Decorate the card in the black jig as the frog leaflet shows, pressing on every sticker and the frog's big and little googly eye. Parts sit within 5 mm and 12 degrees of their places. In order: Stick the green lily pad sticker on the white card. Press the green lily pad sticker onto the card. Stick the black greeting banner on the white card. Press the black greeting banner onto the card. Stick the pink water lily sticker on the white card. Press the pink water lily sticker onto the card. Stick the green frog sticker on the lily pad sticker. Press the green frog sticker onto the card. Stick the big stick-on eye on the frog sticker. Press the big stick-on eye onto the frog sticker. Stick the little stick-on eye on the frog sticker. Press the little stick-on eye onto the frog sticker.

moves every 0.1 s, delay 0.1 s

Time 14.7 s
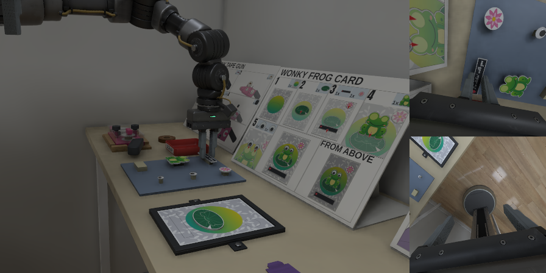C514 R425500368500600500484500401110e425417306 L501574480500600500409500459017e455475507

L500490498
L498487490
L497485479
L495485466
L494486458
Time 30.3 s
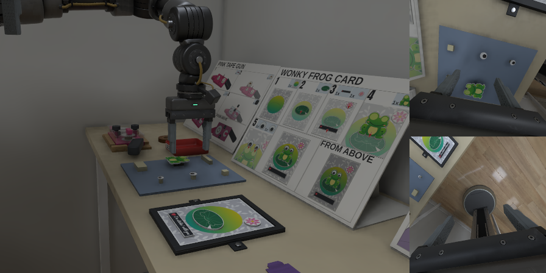C514 R425500368500600500484500401110e425417306 L488564459500600500409500459076e456470504

L484509531
L489508521
L493507514
L497504507
hold
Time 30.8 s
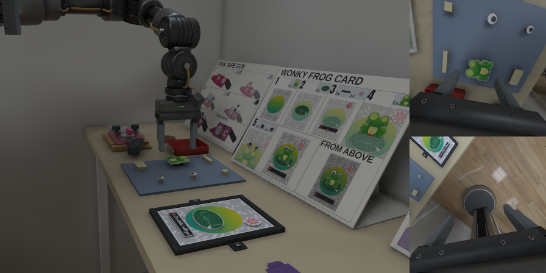C514 R425500368500600500484500401110e425417306 L480568474500600500409500459076e446473517

hold
hold
L500506500500500500497
L500513500500500500497
L500514500
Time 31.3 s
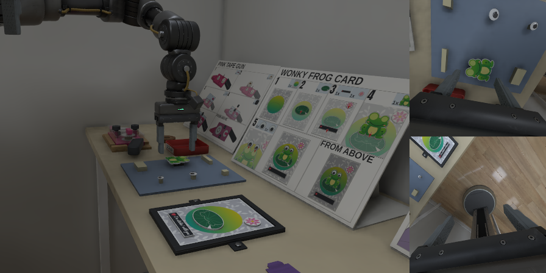C514 R425500368500600500484500401110e425417306 L480570475500600500409500459073e446474517

L500510500
L500505500
L499503500
hold
hold
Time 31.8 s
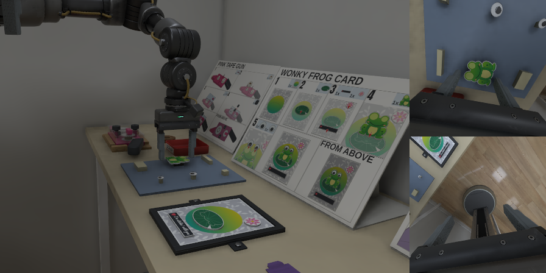C514 R425500368500600500484500401110e425417306 L480574475500600500409500459073e447476517

L500500500500500500481
hold
hold
hold
L500498500
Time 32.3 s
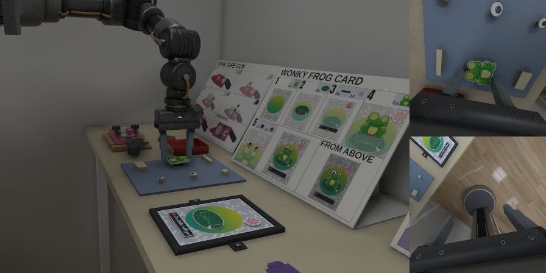C514 R425500368500600500484500401110e425417306 L480574475500600500409500459059e447477517

L500494500500500500494
L500490498
L503487490
L506485480
L510484469
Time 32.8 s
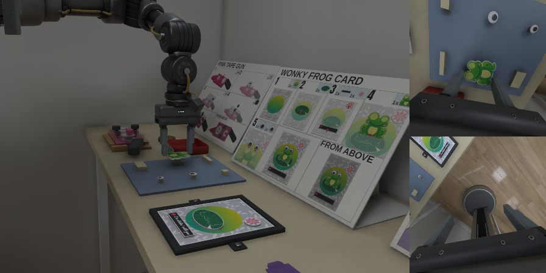C514 R425500368500600500484500401110e425417306 L481570472500600500409500459059e447475516

L512485460
L514488454
L515491453e524492459
L515494452
L515496451
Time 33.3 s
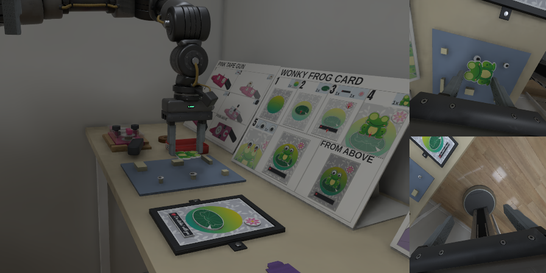C514 R425500368500600500484500401110e425417306 L488563450500600500409500459059e459471500

L515498451
L515500452
L515502452
L515504452e511504450
L515507452e508503450
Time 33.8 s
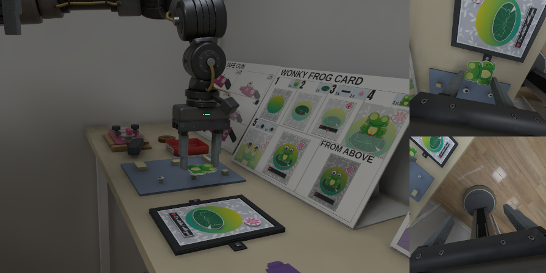C514 R425500368500600500484500401110e425417306 L497563424499600500409499459059e468472475

L514509453
L512511460
L510511468
L507511479
L505509487
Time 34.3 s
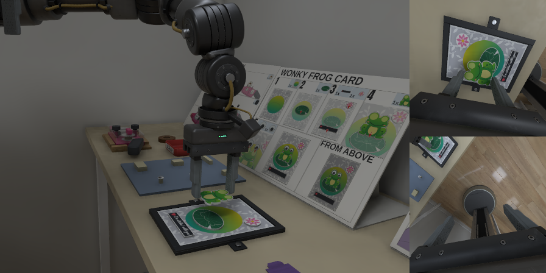C514 R425500368500600500484500401110e425418306 L504569403499600500409499459059e471476450

L502505494
hold
hold
hold
L500500500
L500504500
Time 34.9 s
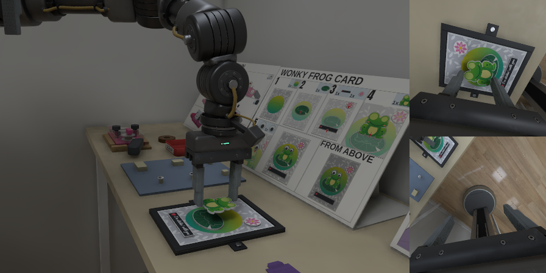C514 R425500368500600500484500401110e425418306 L504570400500600500409500459059e471478446

L500510500
L500512501
L500510500
L499508500
L499505500
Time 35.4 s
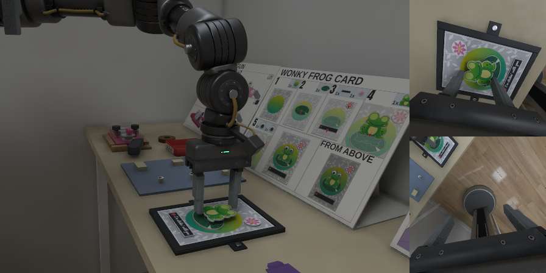C514 R425500368500600500484500401110e425418306 L505575401500600500409500459059e471481445

L500501500500500500510
L500500500500500500508
hold
hold
L500498500
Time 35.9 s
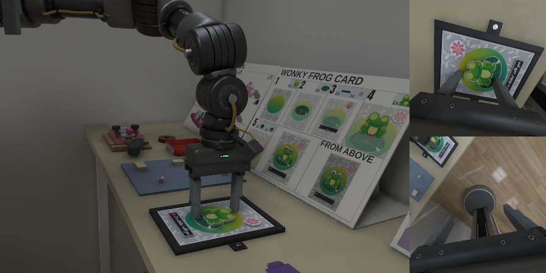C514 R425500368500600500484500401110e425418306 L504576401500600500409500459069e471482445

L500495500
L498494495
L495496487
L494498485
hold
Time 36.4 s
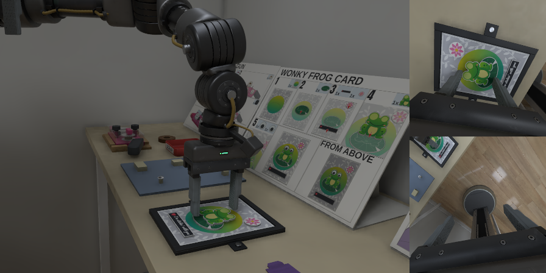C514 R425500368500600500484500401110e425418306 L504574398500600500409500459067e471481444

L499500498
hold
L500500501500500500460
L500500500500500500460
L500500500500500500460
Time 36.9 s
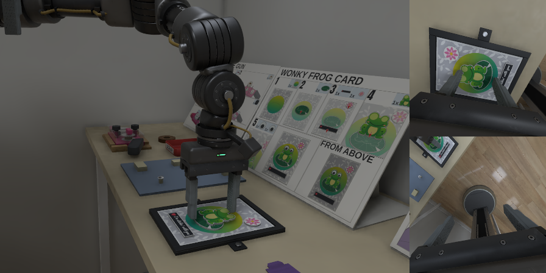C514 R425500368500600500484500401110e425418306 L503574396500600500409500459067e471481442

L500500500500500500460
L500500500500500500472
hold
hold
hold
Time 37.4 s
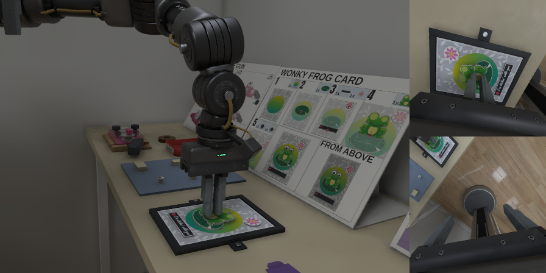C514 R425500368500600500484500401110e425418306 L503574396500600500409500459009e471481442

L500501500
L500503500
L500505501
L500506500
L500504500
L500504500
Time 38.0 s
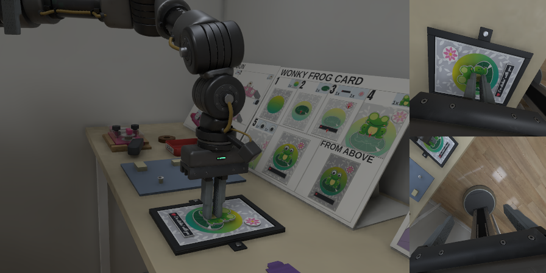C514 R425500368500600500484500401110e425418306 L503576396500600500409500459009e471482442

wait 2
L500496500
L499489501
L498482507
L497480516500500500525
L495480527e502482532
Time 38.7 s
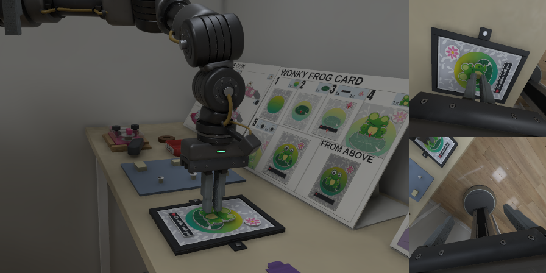C514 R425500368500600500484500401110e425418306 L503572397500600500409500459009e471479444

L493482537e500480539
L492486543e498485546
L492490546
L492493546
L491498546
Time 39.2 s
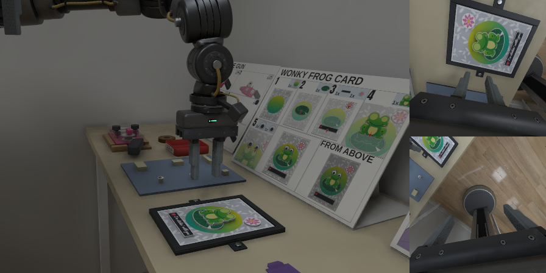C514 R425500368500600500484500401110e425418306 L499563417500600500409500459034e470471465

L491502547
L492505546
L493509539
L494510531e491502526
L495510521
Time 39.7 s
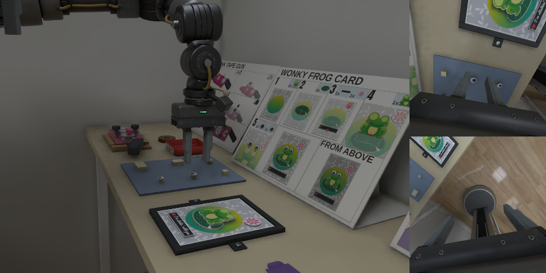C514 R425500368500600500484500401110e425418306 L494565440500600500409500459034e465472488

L497508513
L499506506
hold
hold
hold
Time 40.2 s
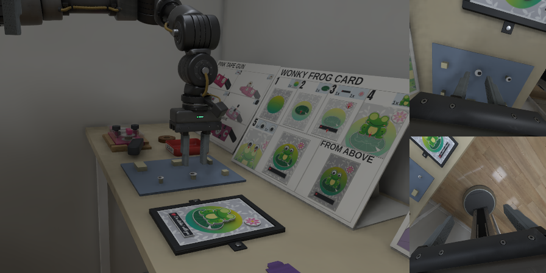C514 R425500368500600500484500401110e425418306 L493568447500600500409500459034e463474493

L499506499500500500497
L499513499
L499514499
L500510499
L500505500
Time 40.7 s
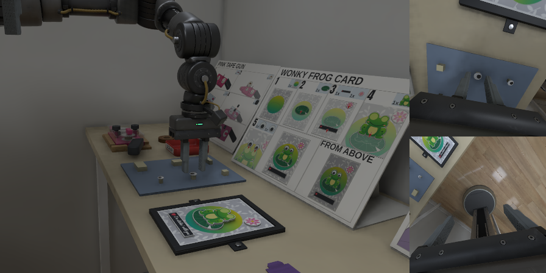C514 R425500368500600500484500401110e425417306 L492572446499600500409500459031e463476492

L500502500
hold
hold
L500500500500500500481
hold
hold
